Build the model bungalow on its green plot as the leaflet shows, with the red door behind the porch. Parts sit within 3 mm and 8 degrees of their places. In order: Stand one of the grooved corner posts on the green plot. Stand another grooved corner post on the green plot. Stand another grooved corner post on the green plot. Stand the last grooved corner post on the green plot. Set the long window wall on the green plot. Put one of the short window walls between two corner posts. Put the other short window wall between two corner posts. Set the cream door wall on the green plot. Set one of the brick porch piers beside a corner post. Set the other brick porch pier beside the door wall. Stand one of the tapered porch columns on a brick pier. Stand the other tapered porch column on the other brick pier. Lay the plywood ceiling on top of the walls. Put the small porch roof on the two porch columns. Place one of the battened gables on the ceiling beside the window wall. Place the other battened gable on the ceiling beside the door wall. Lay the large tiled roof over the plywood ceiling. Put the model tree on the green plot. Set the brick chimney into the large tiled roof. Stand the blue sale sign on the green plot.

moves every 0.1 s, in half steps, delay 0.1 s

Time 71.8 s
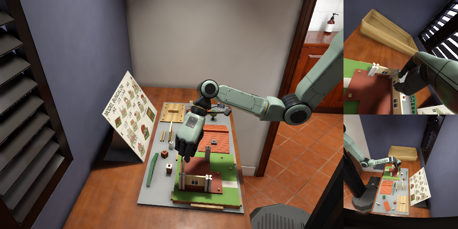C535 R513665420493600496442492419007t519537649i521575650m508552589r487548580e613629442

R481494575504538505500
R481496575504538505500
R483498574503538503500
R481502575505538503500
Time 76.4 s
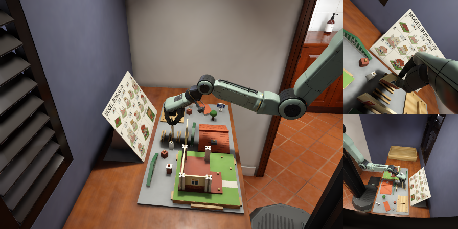C535 R497672483491598518401490505000t519547648i523566650m508554577r487550569e614628451

R524470461498464501500
R524472463499462498500
R523474464499462498500
R522478462498464499500
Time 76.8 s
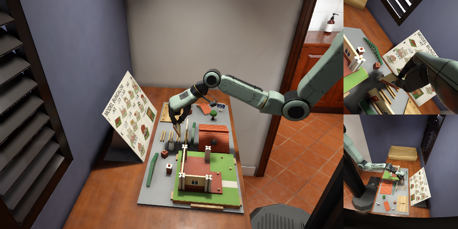C535 R503665475486598515403490477000t520547648i523566650m508554576r487552568e618630450

R524480461498464499500
R524482461498464499500
R524486463498464499500
R524488463498464499500
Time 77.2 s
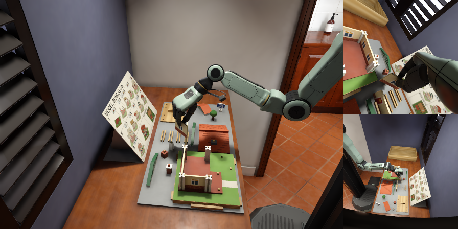C535 R508661466483598511413490452000t520547648i523566650m508554576r487552568e619630451

R524488463499464498500
R522488462499462498500
R522488462498462499500
R523488464498464499500
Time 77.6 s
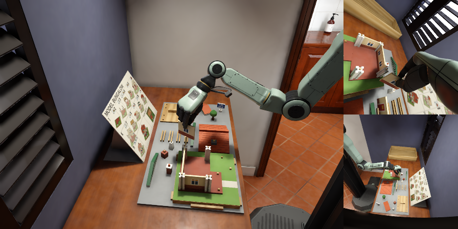C535 R513658458481598506430490430000t520547648i523566650m508554576r487552568e618630451

R523488464500464500500
R522488462499464498500
R522488462498464499500
R522492462498464499500
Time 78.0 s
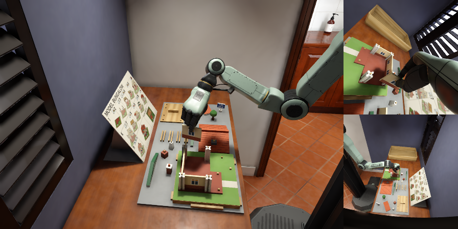C535 R518655449480598500451490413000t520547648i523566650m508554576r487552568e616629451

R521498465499466498500t503515495
R514510477499476498500
R507520489499488498500
R503516495
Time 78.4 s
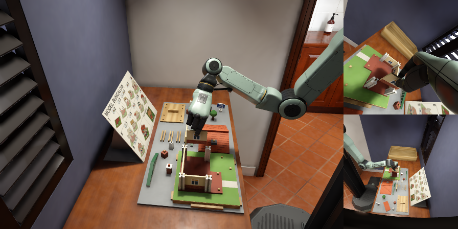C535 R522655442481598495473490404000t520547648i523566650m508554576r487552568e614628451

hold
hold
hold
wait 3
R499500502498500501500
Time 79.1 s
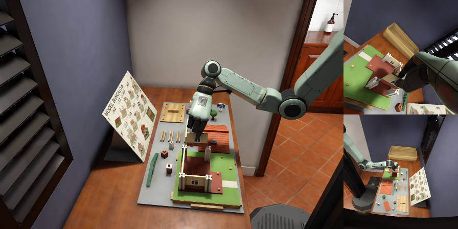C535 R522657441481598495475490404000t520547649i523566650m508554576r487552568e614628451

R499502504499500502500
R499504504
R501506502501500502500
R501508502
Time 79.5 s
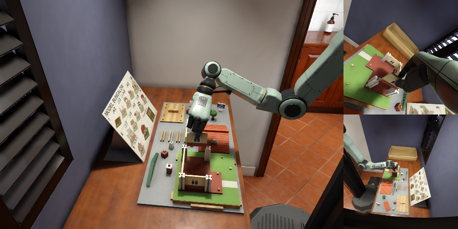C535 R522658442480598494475489404000t520547649i523566650m508554576r487552568e614628451

R500508500
R500508500
R500508500
R500508500
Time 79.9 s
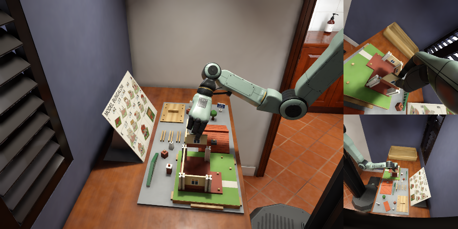C535 R522660442480598494475489404000t520547649i523566650m508554576r487552568e615629451

R500508500
R502506499t504515495
hold
R500500500
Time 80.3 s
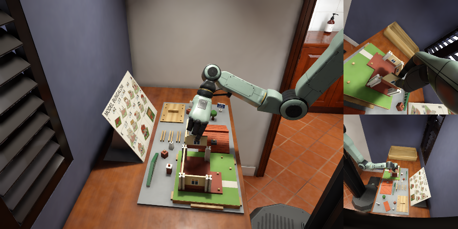C535 R522661442480598494475489404000t520547649i523566650m508554576r487552568e615629451

hold
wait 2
R500514500
R500528500501500502500
R500534500
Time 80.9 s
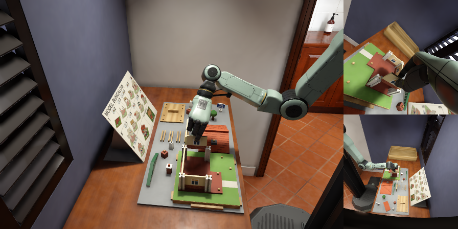C535 R522662442480598494475489404000t520547649i523566650m508554576r487552568e616629451

R500536500
R500536500
R500534500
R500528500
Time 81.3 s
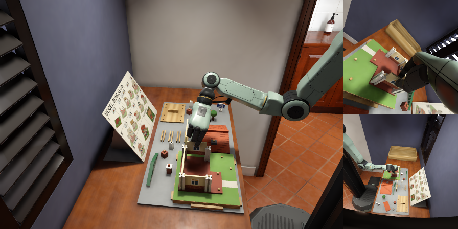C535 R522670442479598494475489404000t520547649i523566650m508554576r487552568e617630450

R500524500
R500518500
R502514499
R500508500
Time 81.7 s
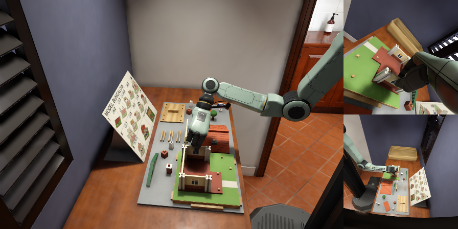C535 R522676442479598494475489404000t520547649i523566650m508554576r487552568e618630450

hold
hold
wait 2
R500500500t502508498i501492498
R500498500t499500500i500499500
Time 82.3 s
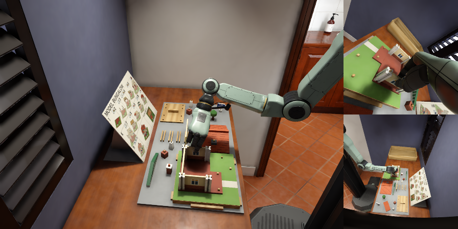C535 R522677442479598494475489404000t520547649i523566650m508554576r487552568e618630450

Rt500499500i500501500
hold
Rt501500499i500501499
Rt501499500
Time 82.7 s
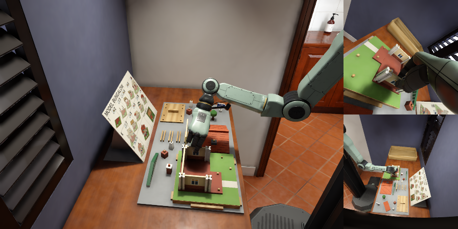C535 R522676442479598494475489404000t520545649i523568651m508554576r487552568e618630450

Rt500495500i499505500m500500501r500500501
Rt500491500i499508500m500501504r500498505
Rt499493500i498507500m500499505r500497508
Rt500497500i499503500m500499509r500497508
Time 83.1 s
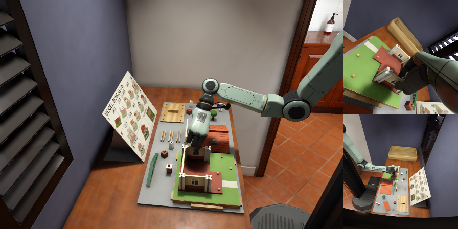C535 R522676442479598494475489404006t520539649i522573650m508554579r487551571e618630450

R500496500m500499505r500499506
R500480500t500501500m499501504r500500504
R501464502502502499500t499500500m499500503r500500503
R498462513501512498500m500500503
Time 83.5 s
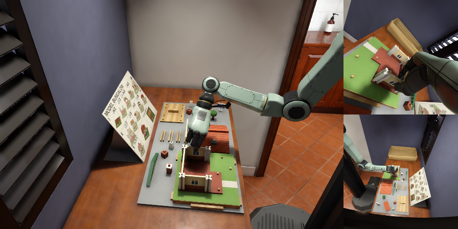C535 R522673442479598495475489404008t520538649i521575650m508553585r487549578e618630450

R495468525499524496500
R495478533497532497500m500500502
R496486535497536497500
R496494535497536497500
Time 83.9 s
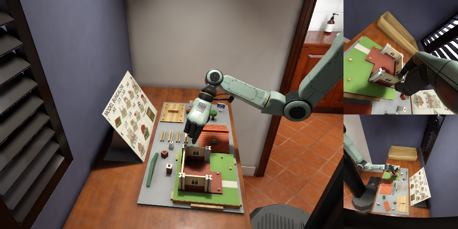C535 R521667448481598498456489411007t519537649i521575650m508553588r487549580e619630450

R493498533497536497500m500500501
R491504534497536497500
R494506535497536497500
R495508537498536499500
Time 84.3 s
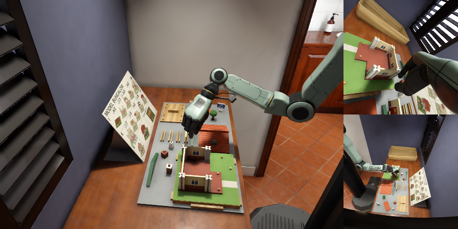C535 R520667456484599500433489427007t519537649i521575650m508553590r487549580e623632450

R494506535498536499500
R494506535498536499500
R494506535498536499500
R494506535497536497500
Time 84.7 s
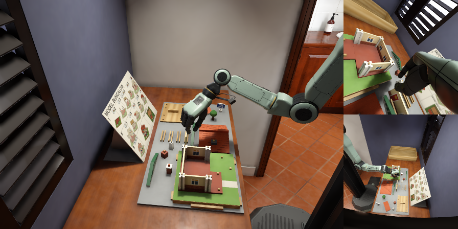C535 R519669464486599501415488448007t519537649i521575650m508553590r487549580e627633450

R492506536497536497500
R494508535498534499500
R494508535498534499500
R494506535498536499500
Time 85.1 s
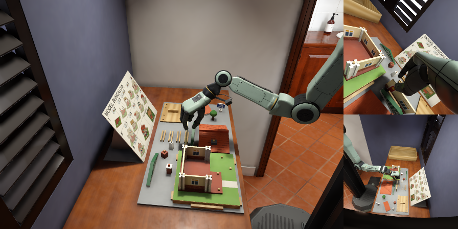C535 R517670472488599502404489474007t519537649i521575650m508553590r487549580e628633449

R493506533498536499500
R493508533497536497500
R494508535497536497500
R494506535498536499500
